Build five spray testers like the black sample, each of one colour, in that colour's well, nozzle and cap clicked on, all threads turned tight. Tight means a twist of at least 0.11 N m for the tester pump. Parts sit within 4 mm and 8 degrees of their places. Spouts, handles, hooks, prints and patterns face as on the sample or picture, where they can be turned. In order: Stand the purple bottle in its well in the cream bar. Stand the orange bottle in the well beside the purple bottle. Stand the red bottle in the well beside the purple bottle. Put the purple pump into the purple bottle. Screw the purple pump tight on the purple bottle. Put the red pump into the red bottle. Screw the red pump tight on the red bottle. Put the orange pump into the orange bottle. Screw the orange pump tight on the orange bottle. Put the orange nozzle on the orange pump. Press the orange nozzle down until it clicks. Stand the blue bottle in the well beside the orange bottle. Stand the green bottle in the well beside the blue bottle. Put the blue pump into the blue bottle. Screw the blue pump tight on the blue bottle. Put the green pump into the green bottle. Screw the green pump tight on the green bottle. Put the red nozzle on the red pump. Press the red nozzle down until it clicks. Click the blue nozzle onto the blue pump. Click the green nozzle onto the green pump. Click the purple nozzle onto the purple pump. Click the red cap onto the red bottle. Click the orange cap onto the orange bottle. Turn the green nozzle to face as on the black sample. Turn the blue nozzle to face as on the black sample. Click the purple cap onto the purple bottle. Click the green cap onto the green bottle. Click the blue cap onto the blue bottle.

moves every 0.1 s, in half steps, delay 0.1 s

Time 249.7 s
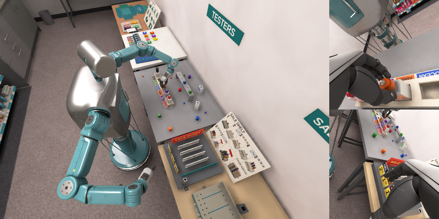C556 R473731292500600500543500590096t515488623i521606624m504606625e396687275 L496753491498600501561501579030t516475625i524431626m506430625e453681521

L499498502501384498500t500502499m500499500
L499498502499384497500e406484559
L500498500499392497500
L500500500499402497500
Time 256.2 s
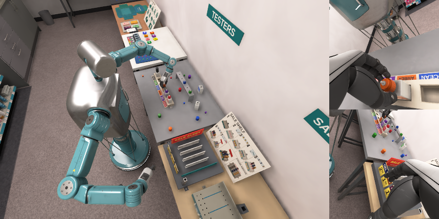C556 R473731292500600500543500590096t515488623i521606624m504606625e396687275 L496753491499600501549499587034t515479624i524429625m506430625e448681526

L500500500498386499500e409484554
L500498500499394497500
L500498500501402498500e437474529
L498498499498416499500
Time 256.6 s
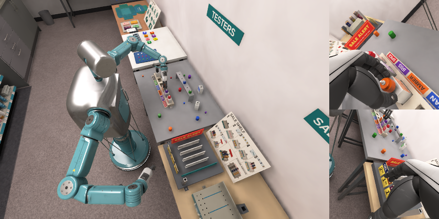C556 R473731292500600500543500590096t515488623i521606624m504606625e396688275 L496753491499600501470499595035t515479624i524428625m507428625e431678537

L498500499498430499500
L499500497498436499500
L499498497498438499500
L498500499500438500500e483512504
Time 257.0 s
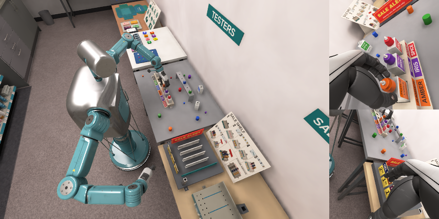C556 R473731292500600500543500590096t515488623i521606624m504606625e396687275 L496753491499600501424499565035t515479624i524428625m507428625e423675540

L500502500500432500500
L502500501500424500500
L503498502501414498500
L504498500501404498500
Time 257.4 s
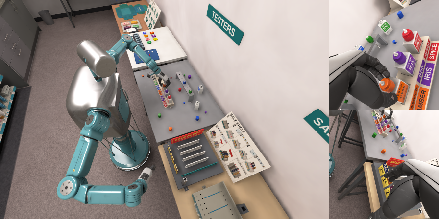C556 R473731292500600500543500590096t515488623i521606624m504606625e396687275 L496753491499600500402499521035t515479624i524428625m507428625e421678540

L503498499501394498500
L503498499501386498500
L500500500501394498500
L500500500502416501500
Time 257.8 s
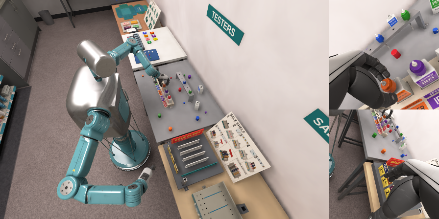C556 R473731292500600500543500590096t515488623i521606624m504606625e396687275 L496752491500600500414500448035t515479624i524428625m507428625e433684535

L498500499502446501500e544514471
hold
L500502500
hold
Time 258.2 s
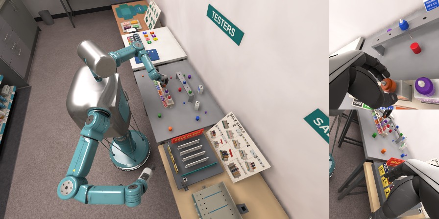C556 R473731292500600500543500590096t515488623i521606624m504606625e396687275 L496752490500600500443500418035t515479624i524428625m507428625e442687529

L500500500500500500500t500499500i500501500
L500500500t500495500i500505500m500505500
L500500500500504500500i500505500
L500500500500506500500t500495500i500505500m500505500
L500500500500506500500t500496500i500505500m500505500
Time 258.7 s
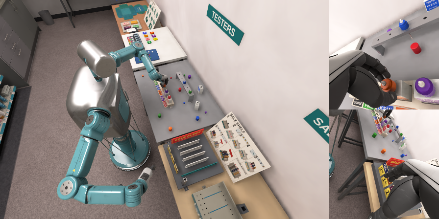C556 R473731292500600500543500590096t515488623i521606624m504606625e396687275 L496753491500600501443501418028t515475624i524432626m507432625e442687529

L500500500499506502500t500496500i500505500m500505500
L500500500499508502500t500499500i500506500m500505500
L500500500500522500500t500497499i500502499m500501499
L500502500500544500500t501489497i499504498m500503498
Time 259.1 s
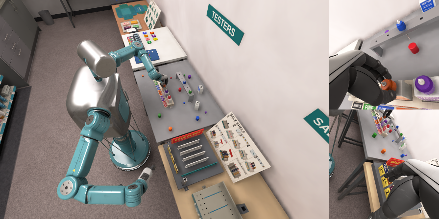C556 R473731292500600500543500590096t515488623i521606624m504606625e396687275 L496752491500600500439500421022t515473625i524436626m507436626e441687530

L500502500500570500500t502482495i499506497m499505497
L500500500500594500500i499508498m499506498e427470541
L500500500500608500500m500507498
L497500501497610501500i498509498
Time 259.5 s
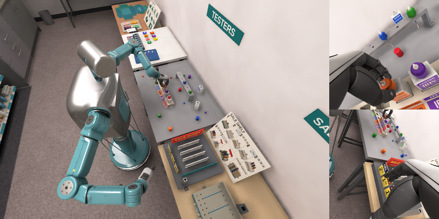C556 R473731292500600500543500590096t515488623i521606624m504606625e396687275 L496753491499600501409500459019t516471624i524436625m506437625e431683536

L497500501497600501500e454472516
L500500500498584499500t501485495
L500500500498572499500
L499502502499564502500
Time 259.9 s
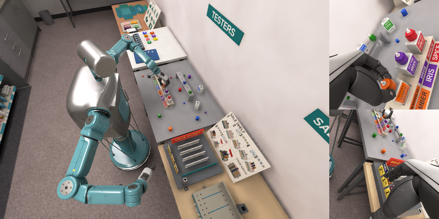C556 R473731292500600500543500590096t515488623i521606624m504606625e396687275 L496753490500600501404500530019t516471624i524437626m507437625e420677540

L501502503500562500500
L502500501500562500500
L500500500500566500500
L499500497502570501500
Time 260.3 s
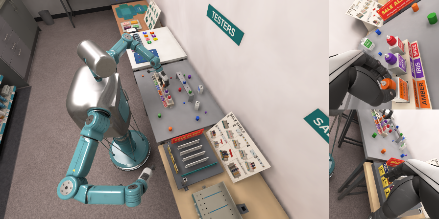C556 R473731292500600500543500590096t515488623i521606624m504606625e396687275 L496753491500600500428500569019t516471624i524436626m507437625e422676540

L499500497502582501500
L500500500500600500500
L500500500497612501500
L501500498499614502500e592512447
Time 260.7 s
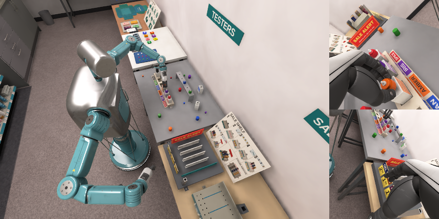C556 R473731292500600500543500590096t515488623i521606624m504606625e396687275 L496753491500600501470499595019t516471624i524436626m507437625e432679536

L501502498502614501500
L500500500503614499500
L499500502503600499500e566502444
L499502502503578499500
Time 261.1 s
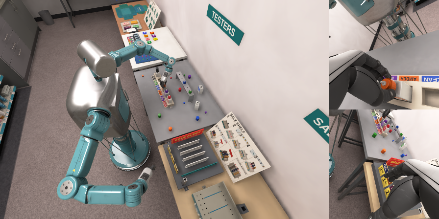C556 R473731292500600500543500590096t515488623i521606624m504606625e396687275 L496753490500600500559500581019t516471624i524437626m507437625e450682524

L499500502502548501500t500485496
hold
hold
L502502501501500498500
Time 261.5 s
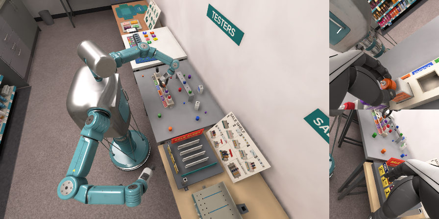C556 R473731292500600500543500590096t515488623i521606624m504606625e396688275 L496753490499600500585501553019t515471624i524437626m507437625e456682518

hold
L500500500
Lt500490497i499505498m500505498
L500500500500496500500t500498500i500501500m500501500
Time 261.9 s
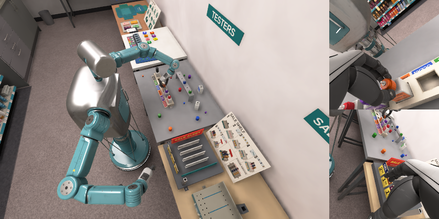C556 R473731292500600500543500590096t515488623i521606624m504606625e396688275 L496753490500600500585500553019t515471624i524437626m507437625e456682518

L500500500500494500500t500501500i500499500m500499500
L499500502500492500500t500501500i500498500m500498500
L500500500500484500500t500501500i500498500m500498500
L500500500500466500500t500502500i500497500m500497500
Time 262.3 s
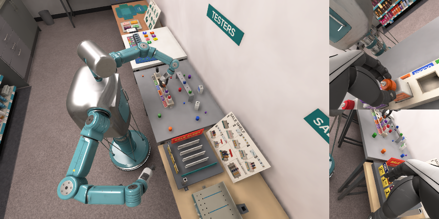C556 R473731292500600500543500590096t515488623i521606624m504606625e396688275 L496753491500600500582500557023t515473624i524435626m507435625e456682519

L500500500500442500500t500506500i500492500m500493500e468496532
L499502502500412500500i500494500
L500500500498392499500t500503500
L500500500498384499500e412486561
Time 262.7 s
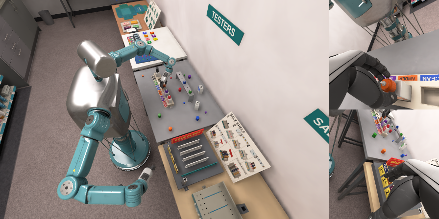C556 R473731292500600500543500590096t515488623i521606624m504606625e396688275 L496753491500600501544500590035t515478624i524428626m507429625e449682525

L500498500498384499500
L500498500498394499500
L499500502498404499500
L500500500501416498500
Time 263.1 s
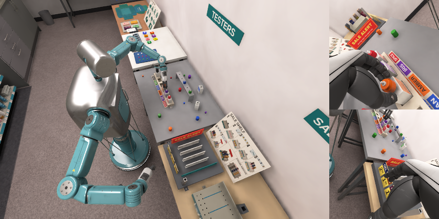C556 R473731292500600500543500590096t515488623i521606624m504606625e396687275 L496753491500600500465500594035t515478624i524428626m507428625e431679536

L501498498500428500500
L501498498498436499500
L498500499498440499500
L498500499498440499500
